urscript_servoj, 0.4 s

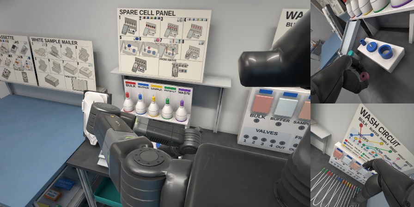R joints 110 45 -58 97 -100 110 -132, 449 -228 1344, 0 0 -100, 100 0 0, 96, tips 15 -12 123, 21 106 124, 4 106 125, -13 107 122, -28 104 102. L joints 75 50 -105 121 46 -104 146, 367 279 888, 0 0 -100, -35 -94 0, 22, tips 15 -26 124, 23 -63 125, 6 -63 126, -10 -40 60, -21 -39 54. Torso joints 363. Base. Camera -209 125 1567, 80 28 -53, 32 -95 -2
servoj([1.9115, 0.7770, -1.0165, 1.7017, -1.7533, 1.9247, -2.3088]) # right
rq_move(0) # right
set_thumb([0.015, -0.012, 0.123]) # right
set_index([0.021, 0.106, 0.124]) # right
set_middle([0.004, 0.106, 0.125]) # right
set_ring([-0.013, 0.107, 0.122]) # right
set_little([-0.028, 0.104, 0.102]) # right
servoj([1.3089, 0.8680, -1.8340, 2.1091, 0.8100, -1.8116, 2.5554]) # left
rq_move(197) # left
set_thumb([0.015, -0.026, 0.124]) # left
set_index([0.023, -0.063, 0.125]) # left
set_middle([0.006, -0.063, 0.126]) # left
set_ring([-0.010, -0.040, 0.060]) # left
set_little([-0.021, -0.039, 0.054]) # left
set_torso([0.363])
set_base([0.000, 0.000, 0.0000])

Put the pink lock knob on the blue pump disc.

servoj([1.3523, 0.8515, -1.7114, 1.8442, 0.9795, -1.8536, 2.5379]) # left
rq_move(237) # left
set_thumb([0.016, -0.039, 0.121]) # left
set_index([0.022, -0.057, 0.124]) # left
set_middle([0.006, -0.055, 0.123]) # left
set_ring([-0.009, -0.041, 0.057]) # left
set_little([-0.021, -0.040, 0.052]) # left
set_base([0.000, 0.000, 0.0001])
